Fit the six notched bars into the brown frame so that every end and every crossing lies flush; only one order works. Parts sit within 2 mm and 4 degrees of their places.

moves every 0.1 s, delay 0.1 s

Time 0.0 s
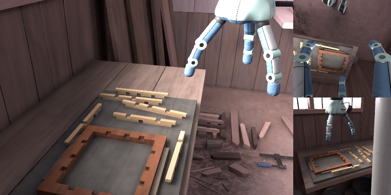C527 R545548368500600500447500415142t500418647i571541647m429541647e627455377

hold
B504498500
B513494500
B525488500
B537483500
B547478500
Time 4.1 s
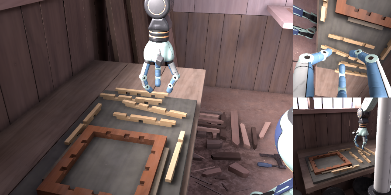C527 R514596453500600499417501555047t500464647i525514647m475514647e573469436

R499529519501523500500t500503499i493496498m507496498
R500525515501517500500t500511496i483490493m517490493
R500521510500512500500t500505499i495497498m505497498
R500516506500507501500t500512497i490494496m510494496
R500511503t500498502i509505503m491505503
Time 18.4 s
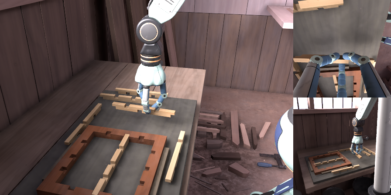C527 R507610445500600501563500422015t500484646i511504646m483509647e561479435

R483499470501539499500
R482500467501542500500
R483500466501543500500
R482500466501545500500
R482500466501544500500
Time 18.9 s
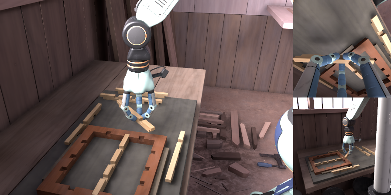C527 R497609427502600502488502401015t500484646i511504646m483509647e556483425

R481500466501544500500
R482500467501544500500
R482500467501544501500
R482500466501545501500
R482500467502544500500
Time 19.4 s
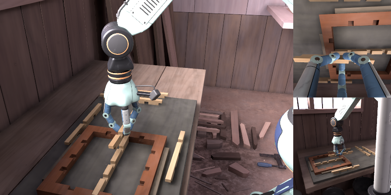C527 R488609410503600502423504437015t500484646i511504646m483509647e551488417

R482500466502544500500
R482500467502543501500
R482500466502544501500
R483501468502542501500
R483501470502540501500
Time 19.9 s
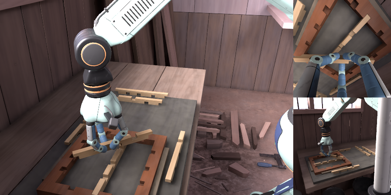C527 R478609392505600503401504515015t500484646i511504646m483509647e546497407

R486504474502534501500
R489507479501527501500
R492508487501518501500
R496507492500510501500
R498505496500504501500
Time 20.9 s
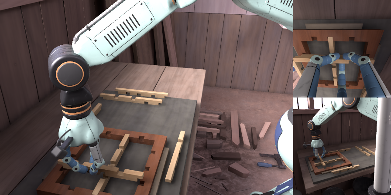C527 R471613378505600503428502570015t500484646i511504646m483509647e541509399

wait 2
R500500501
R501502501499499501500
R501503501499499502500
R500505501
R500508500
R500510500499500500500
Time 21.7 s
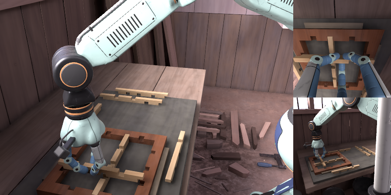C527 R471614378503600502428501569015t500484646i511504646m483509647e541508399

R500508500
R501505500
R500503499
hold
R499501499
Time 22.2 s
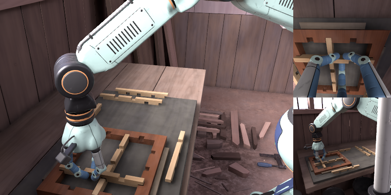C527 R471618378503600501428502569015t500484646i511504646m483509647e540510399

R500501500
R502501501
R501501501
R499501501
R499502501
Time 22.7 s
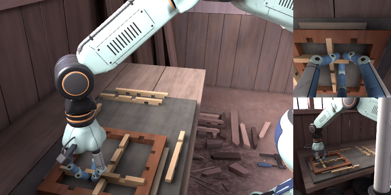C527 R471619378503600501428502569015t500484646i511504646m483509647e540510399

R500502500
R500502499
R500502499
R500501500
hold
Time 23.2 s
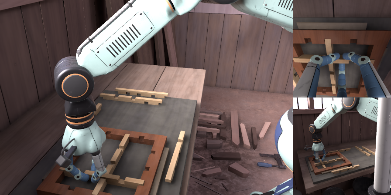C527 R471620378503600501428502569015t500484646i511504646m483509647e540511399

hold
R498499501
R497498501t500499500i499502499m504499498
R496495501t500497500i504505500m501501499
R497493501t500495501i507507501m499502500
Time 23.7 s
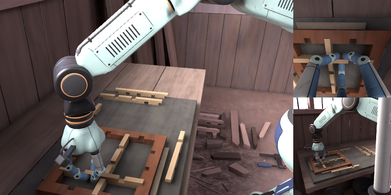C527 R471619379504600501428502569016t500483646i511504645m483508647e540511399

R499492501t500496501i507507501m499502500
R500492501t500493501i510508501m495504500
R500492503i506504500
R501493507t500496500i504502500m496502500
R503491518
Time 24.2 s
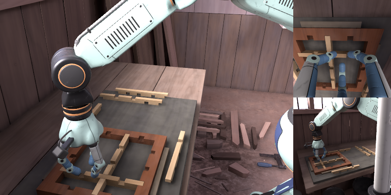C527 R470614380503600501428502569035t500475647i522513646m478513646e541508401

R504488529
R506489540500500501500
R507492549
R508496553
R508499553
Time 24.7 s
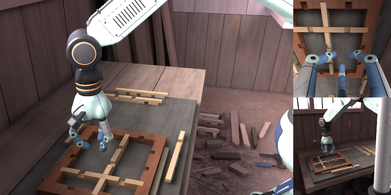C527 R473610400502600501428501569035t500474647i522513646m478513646e544500410

R508500553500500500500
R508500553
R508500554500500500500
R507500552
R507500552500500500500
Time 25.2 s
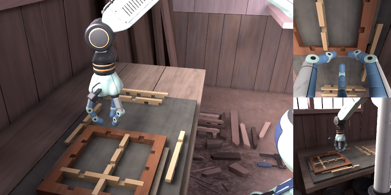C527 R478610433502600500428501569035t500474647i522513646m478513646e547495428

R508500553500500501500
R508500552
R507500552
R507501552
R507501551
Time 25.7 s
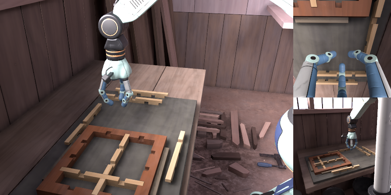C527 R482610459501600500428501569035t500474647i522513646m478513646e549495440

R507503548500500501500
R506505541
R505507532
R503507523
R501505512
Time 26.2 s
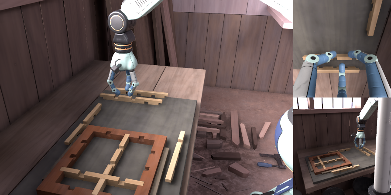C527 R485613482500600500428500569035t500474647i522513646m478513646e551500453

R501502506
hold
R500500500
hold
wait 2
R500502500
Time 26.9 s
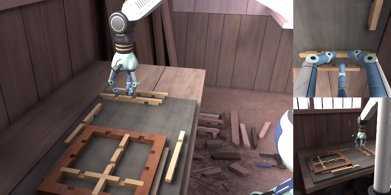C527 R485613484500600500428500569035t500474647i522513646m478513646e551501453

R499505500500499500500
R498509500
R498513500
R499513501
R500511501t500505500i496498500m504498500
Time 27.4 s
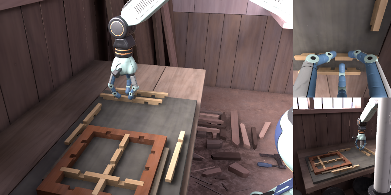C527 R485618484500600500427500568035t500474647i522513646m478513646e550504454

R501507500
R500503499t500505500m504498500
Rt500505500i496498500m504498500
Rt500505500i496498500m504498500
Rt500505500i496498500m504498500
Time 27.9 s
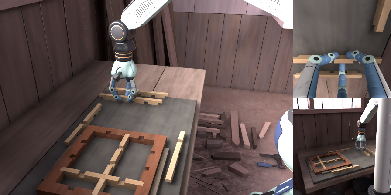C527 R485620484500600500427500568024t500481647i518510646m482510647e549506454

Rt500505500i496498500m505497500
Rt500499500i496497500m500500499
Ri496497500m500500499
Rt500499499i495497500
Ri495498500
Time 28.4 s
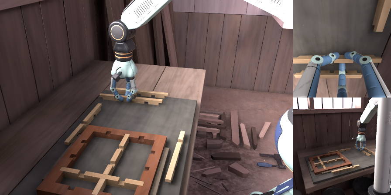C527 R485620484500600500427500568019t500482647i513507647m483510647e549506454

Ri494498500
Ri494497499
Ri497499498m502499499
Rt500503499i494498497m506497498
Ri495499497
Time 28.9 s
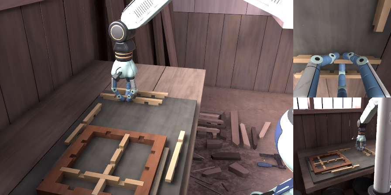C527 R485620484500600500427500568016t500483646i510504647m482510647e549506454

hold
hold
hold
R500498500
R500495500
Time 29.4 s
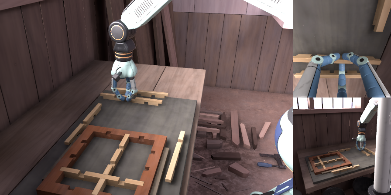C527 R485620484500600500427500568014t500485646i509503646m482510647e549506454

R501488500
R501482500
R500480499500501500500
R498481495500503500500
R497487485500508499500
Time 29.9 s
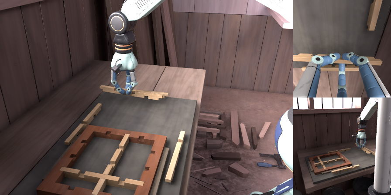C527 R485612484500600500428500569014t500485646i509503646m482510647e551501453

R495492475500514499500
R493497463500521499500
R491499455499525499500
R490500450499527500500
R491500450500528499500
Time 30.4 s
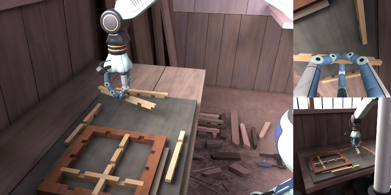C527 R481609465501600499457501590014t500485646i509503646m482510647e550497445

R490500448499529499500
R490500448499529499500
R490500448500529499500
R490500449500529499500
R490500449499529499500
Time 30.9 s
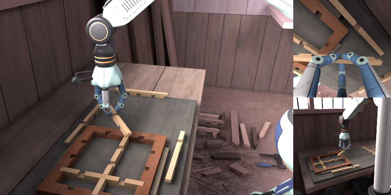C527 R476609436502600498509502600014t500485646i509503646m482510647e546497432

R490500448499529499500
R491500451500527498500
R491501455500525498500
R492504462500522499500
R494507470500518500500
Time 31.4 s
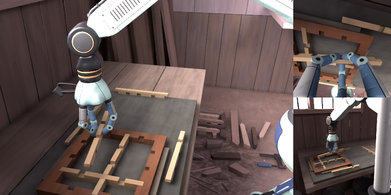C527 R470610408504600496560501580014t500485646i509503646m482510647e542502416

R496507480500511500500
R497507488499507500500
R499505495
R500502499
R500501500
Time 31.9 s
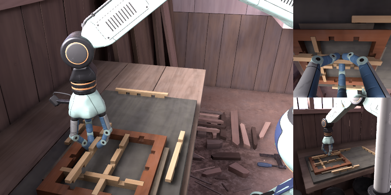C527 R469613401503600495570501572014t500485646i509503646m482510647e541505413

R500501500500500500500
hold
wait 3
R500500501500499500500
R499501501500498501500
R499503500
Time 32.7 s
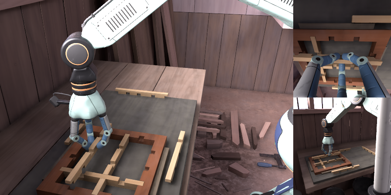C527 R469613402503600495569501573014t500485646i509503646m482510647e541505414

R500506500500499500500
R500508500500499500500
R500509500
R500508500
R500505500
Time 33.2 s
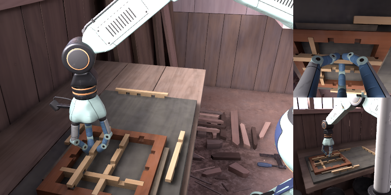C527 R468617402503600496568501574014t500485646i509503646m482510647e540507413

R500503500
R499502501
hold
R500501500
R500501499
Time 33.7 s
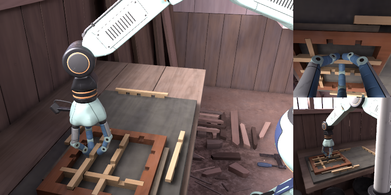C527 R468618402503600495568502574013t500485646i509503646m482510647e539508413

R501501499
R502501500
R501501501
R499502500
R499503500
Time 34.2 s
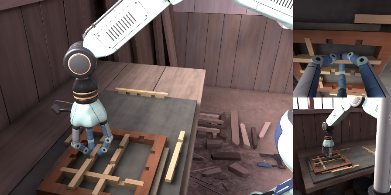C527 R469619402502600495568502574013t500485646i509503646m482510647e539508413

hold
hold
R500500500
hold
hold
R500501500499500500500
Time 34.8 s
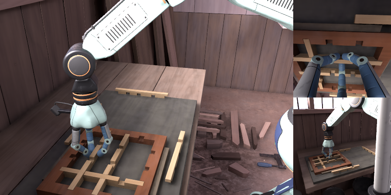C527 R468620402503600496568502574013t500485646i509503646m482510647e539509413

Rm505498498
R500501500t500499500i499502499m504499498
Rt500496501i505505500m501500499
R501499500t500494501i509507501m500501500
R501498500t500494501i509507501m499501500
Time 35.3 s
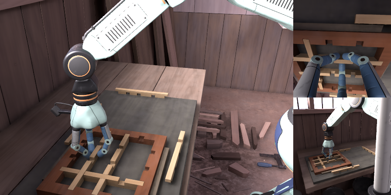C527 R469620402503600495568502574017t500483646i511505646m482510647e539509414

R501494500i508506501
R501489500t500495500i506504500m496502500
R502483500500498500500t500496500
R504480499500494500500
R509482499500485501500
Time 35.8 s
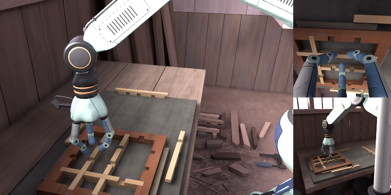C527 R469614402502600495566502575033t500476647i521512647m479512647e541505414

R515487499500475502500
R522493498500466502500
R527497497500459503500
R529500497501456503500
R529500497501455503500
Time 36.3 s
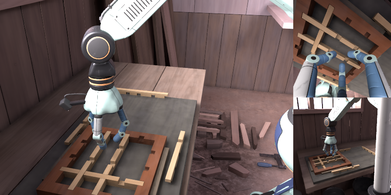C527 R480609401500600496513504599034t500475647i522512647m478513647e547494414

R529500497501455502500
R529500497501456502500
R528500497502455502500
R528500497502455502500
R528500497502456501500
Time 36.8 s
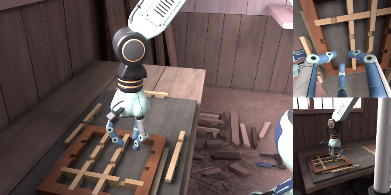C527 R496609399497600499432499574034t500475647i522512647m478513647e555483413

R528500498502456501500
R529501498503455501500
R528500497503456501500
R528500497503456501500
R528501497503456501500
